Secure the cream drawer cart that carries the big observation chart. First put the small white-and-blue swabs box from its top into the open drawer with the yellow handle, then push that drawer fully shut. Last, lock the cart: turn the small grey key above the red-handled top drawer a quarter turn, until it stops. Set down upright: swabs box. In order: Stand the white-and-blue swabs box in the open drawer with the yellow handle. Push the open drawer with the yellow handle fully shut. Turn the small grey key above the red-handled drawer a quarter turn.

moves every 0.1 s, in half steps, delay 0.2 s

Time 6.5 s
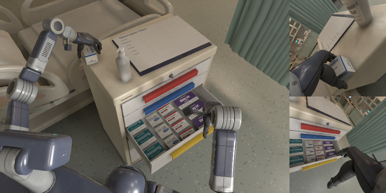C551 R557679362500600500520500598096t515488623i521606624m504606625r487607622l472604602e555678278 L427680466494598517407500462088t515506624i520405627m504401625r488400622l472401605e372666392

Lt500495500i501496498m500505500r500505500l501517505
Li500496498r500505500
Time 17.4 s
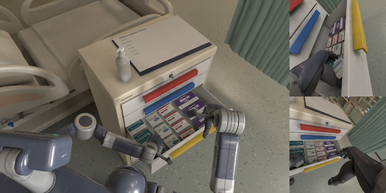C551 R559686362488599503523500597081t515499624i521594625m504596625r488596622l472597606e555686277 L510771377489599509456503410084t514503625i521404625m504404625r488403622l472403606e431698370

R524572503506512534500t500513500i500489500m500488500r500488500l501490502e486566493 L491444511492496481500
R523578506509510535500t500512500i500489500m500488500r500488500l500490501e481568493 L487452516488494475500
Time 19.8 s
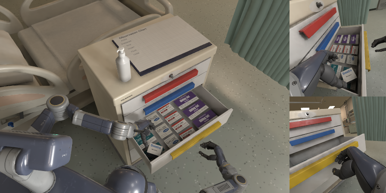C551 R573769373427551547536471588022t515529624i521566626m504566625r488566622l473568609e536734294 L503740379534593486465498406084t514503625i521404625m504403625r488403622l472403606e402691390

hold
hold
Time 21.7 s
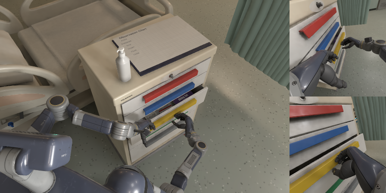C551 R538769426429542556547470583023t515529624i521568626m504566625r488566622l473568609e523743311 L503740379534593486465498406084t514503625i521404625m504403625r488403622l472403606e402691390

R483498521i500498499
R491498511i500495499
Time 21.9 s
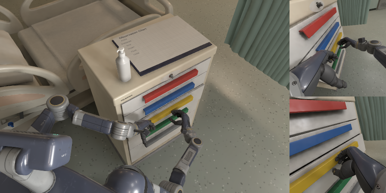C551 R536769429429542556547470583025t515529624i521571627m504566625r488566622l473568609e523743313 L503740379534593486465498406084t514503625i521404625m504403625r488403622l472403606e402691390

Ri500497500 L497498499
hold
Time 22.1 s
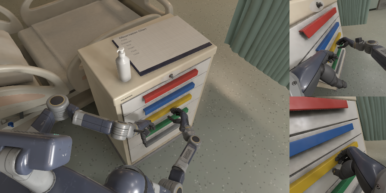C551 R536768430429542557548470582022t515529624i521566625m504566625r488566622l473568609e523742314 L503740379534593486465498406084t514503625i521404625m504403625r488403622l472403606e402691390

hold
R507492478500500500500
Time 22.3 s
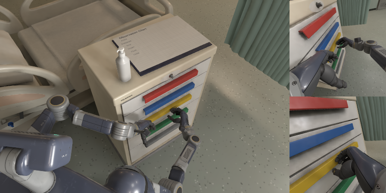C551 R535769431429542557548470582021t515529624i521564625m504566625r488566622l473568609e522742314 L503740379534593486465498406084t514503625i521404625m504403625r488403622l472403606e402691390

R520480458503502498500i501503500
R524454450508510490500
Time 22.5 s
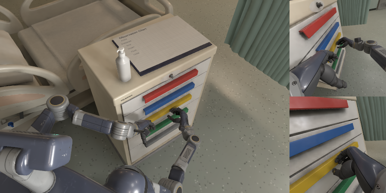C551 R535768430429542557548470582021t515529624i521564625m504566625r488566622l473568609e522743313 L503740379534593486465498406084t514503625i521404625m504403625r488403622l472403606e402691390

R517434454510516483500
R506422469515520480500e470520453
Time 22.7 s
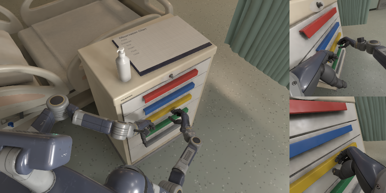C551 R538766425431542559549468581022t515529624i521565625m504566625r488566622l473568609e521745307 L502740379534593486465498406084t514503625i521404625m504403625r488403622l472403606e402691390

R497416485517522479500
R491408494517524479500
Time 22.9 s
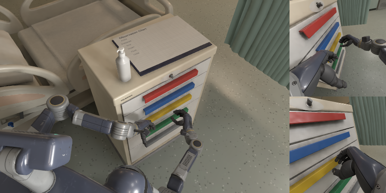C551 R540758421439544566552460575022t515529624i522566625m504566625r488566622l473568609e517747301 L503740379534593486465498406084t514503625i521404625m504403625r488403622l472403606e402691390

R490398500518522480500 L497500499
R492394506517518486500e502500496
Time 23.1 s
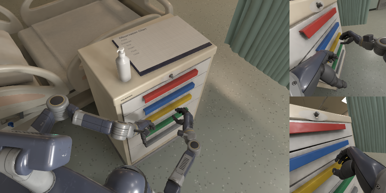C551 R540748420449544574555451568022t515529624i522566625m504566625r488566622l473568609e513749299 L503740379534593486465498406084t514503625i521404625m504403625r488403622l472403606e402691389

R492392510515514490500e523490501
R491392516513512491500e537484511
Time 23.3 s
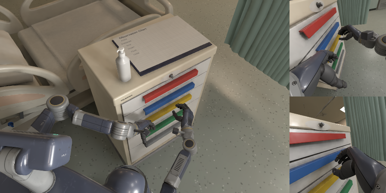C551 R540737421458543580556443560022t515529624i522566625m504566625r488566622l473568609e513750298 L503740379534593486465498406084t514503625i521404625m504403625r488403622l472403606e402691390

R489392520513508494500e541480521
R491396518512506497500
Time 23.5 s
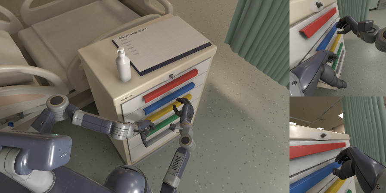C551 R540725423464540585557438553022t515529624i522566625m504566625r488566622l473568609e517748299 L503740379534593486465498406084t514503625i521404625m504403625r488403622l472403606e402692389

R492402517511508498500
R495422513508506497500
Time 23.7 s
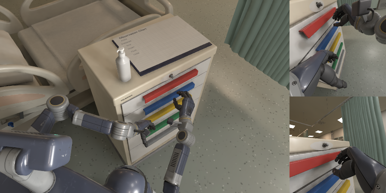C551 R539713425467537587557434549022t515529624i522566625m504566625r488566622l473568609e521746302 L503740379534593486465498406084t514503625i521404625m504403625r488403622l472403606e402692390

R494444509506504498500
R496470505
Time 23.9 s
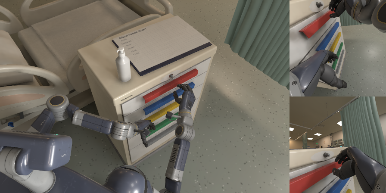C551 R538703427470534589558432545022t515529624i522566625m504566625r488566622l473568609e522744306 L503740379534593486465498406084t514503625i521404625m504403625r488403622l472403606e402692390

R498488501502502499500
R499496498
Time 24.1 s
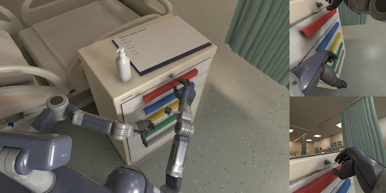C551 R538698428471532590558431543022t515529624i522566625m504566625r488566622l473568609e523744309 L503740379534593486465498406084t514503625i521404625m504403625r488403622l472403606e402692390

hold
hold
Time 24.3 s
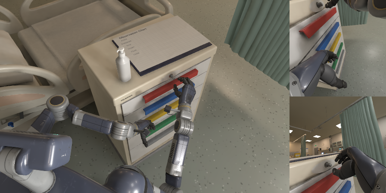C551 R539697428472532590558430543022t515529624i522566625m504566625r488566622l473568609e522744309 L503740379534593486465498406084t514503625i521404625m504403625r488403622l472403606e402692390

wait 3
R496500498
hold
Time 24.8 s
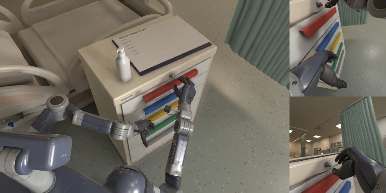C551 R538697428472532590558430543022t515529624i522566625m504566625r488566622l473568609e522744309 L503740379534593486465498406084t514503625i521404625m504403625r488403622l472403606e402692390

hold
hold
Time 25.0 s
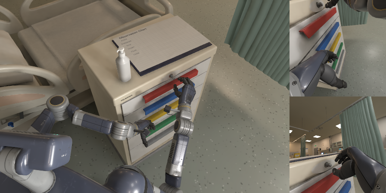C551 R538697428472532590558431543022t515529624i522566625m504566625r488566622l473568609e522744309 L503740379534593486465498406084t514503625i521404625m504403625r488403622l472403606e402692390

R489496512
R479496526
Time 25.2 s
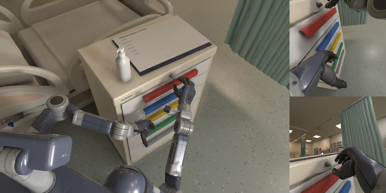C551 R538697428472532590558430543022t515529624i522566625m504566625r488566622l473568609e522744309 L503740379534593486465498406084t514503625i521404625m504403625r488403622l472403606e402692390

R476496528
R477498527
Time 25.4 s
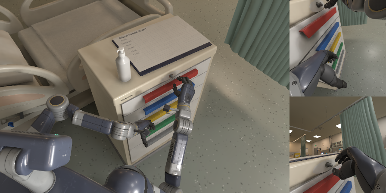C551 R536697432472532590558430543022t515529624i522566625m504566625r488566622l473568609e522744311 L503740379534593486465498406084t514503625i521404625m504403625r488403622l472403606e402692390

R483498521
R486498515
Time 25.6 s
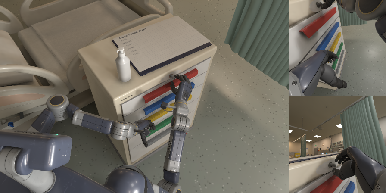C551 R534697435472532590558431543022t515529624i522566625m504566625r488566622l473568609e521744314 L503740379534593486465498406084t514503625i521404625m504403625r488403622l472403606e402692390

R493498507
hold
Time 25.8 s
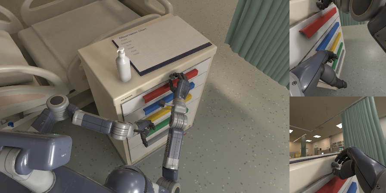C551 R533697437472532590558430543022t515529624i522566625m504566625r488566622l473568609e520743316 L503740379534593486465498406084t514503625i521404625m504403625r488403622l472403606e402692390

hold
Rt500504500i499497500m500496500r500495500l500496500
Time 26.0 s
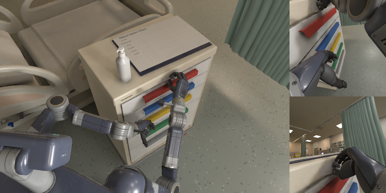C551 R532697437472532590558430543022t515529624i522566625m504566625r488566622l473568609e520743316 L503740379534593486465498406084t514503625i521404625m504403625r488403622l472403606e402692389

Rt500505500i499496500m500495500l500495500
Rt500505500m500495500r500494500l500495500
Rt500505500i500496500m500495500r500494500l500495500
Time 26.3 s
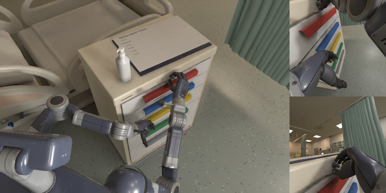C551 R532697437472532590558430543019t515530624i521564625m504564625r488564622l473566609e520743316 L503740379534593486465498406084t514503625i521404625m504403625r488403622l472403606e402692389

Rt500504500i500496500m500495500r500494500l500495500
Rt500504500i500496500m500497500r500494500l500495500
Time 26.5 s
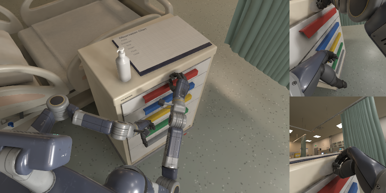C551 R532697437472532590558430543013t515533624i521562625m504561625r488561622l472563609e520743316 L503740379534593486465498406084t514503625i521404625m504403625r488403622l472403606e402692390

R496498498500498500500t500504500i500496500m500500499r500494500l500495500
Ri500499500r500495500l500495500
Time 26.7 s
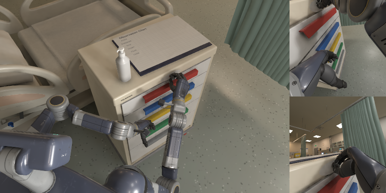C551 R533697437472532591558430542009t515536624i521560625m504559626r488557622l472560609e520743316 L503740379534593486465498406084t514503625i521404625m504403625r488403622l472403606e402692390

Rt501509497i500495498m500495498r500499500l500497500
Rt502519492i500490496m500491497
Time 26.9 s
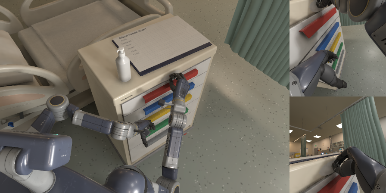C551 R532697437472532590558430543008t515537625i521559626m504560626r487553622l472557609e521743316 L503740379534593486465498406084t514503625i521404625m504403625r488403622l472403606e402692390

R497498499499500503500t502519492i500489496
R499496498492500513500t502517493
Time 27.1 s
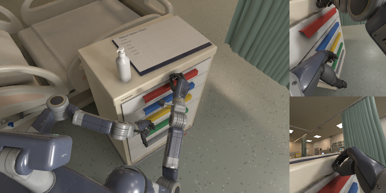C551 R532697437471532590558431543006t515538624i521559625m504560626r487552622l472555609e521743316 L503740379534593486465498406084t514503625i521404625m504403625r488403622l472403606e402692390

R500496500484500526500t502519492i499490496m501491496r500499500
R503494501478502532500t500513494i499493497
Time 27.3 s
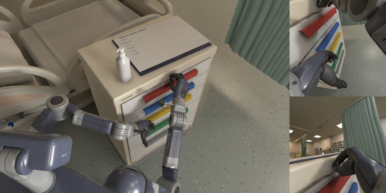C551 R532697437471533590559432544000t516542623i522556624m503559626r487553622l472555609e520743317 L503740379534593486465498406084t514503625i521404625m504403625r488403622l472403606e402692390

R503494501478500532500
R503496501478500532500i499492497m501491496
